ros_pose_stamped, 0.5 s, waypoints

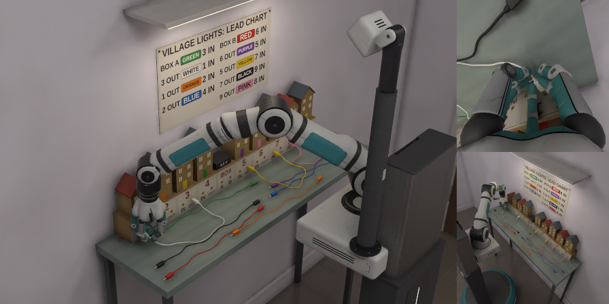R 553 460 900, 5 0 -100, 100 1 5, 18, tips 0 -16 146, 15 -5 147, 11 13 147, -11 13 147, -15 -5 147. Base. Camera -800 1597 2229, 58 -64 -50, -74 -67 1
pose: {position: {x: 0.5535, y: 0.4597, z: 0.8995}, orientation: {x: 0.702, y: 0.712, z: 0.017, w: 0.017}}
gripper: {position: 0.0180}
thumb: {thumb_x: 0.0000, thumb_y: -0.0165, thumb_z: 0.1464}
index: {index_x: 0.0149, index_y: -0.0046, index_z: 0.1466}
middle: {middle_x: 0.0110, middle_y: 0.0134, middle_z: 0.1472}
ring: {ring_x: -0.0112, ring_y: 0.0132, ring_z: 0.1472}
little: {little_x: -0.0149, little_y: -0.0049, little_z: 0.1465}
base: {forward: 0.0000, left: 0.0000, turn_left: 0.000}

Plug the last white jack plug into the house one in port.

pose: {position: {x: 0.5571, y: 0.4591, z: 0.9053}, orientation: {x: 0.701, y: 0.711, z: 0.036, w: 0.034}}
gripper: {position: 0.0139}
index: {index_x: 0.0158, index_y: -0.0048, index_z: 0.1471}
middle: {middle_x: -0.0100, middle_y: 0.0103, middle_z: 0.1381}
ring: {ring_x: 0.0099, ring_y: 0.0102, ring_z: 0.1382}
little: {little_x: -0.0152, little_y: -0.0050, little_z: 0.1467}
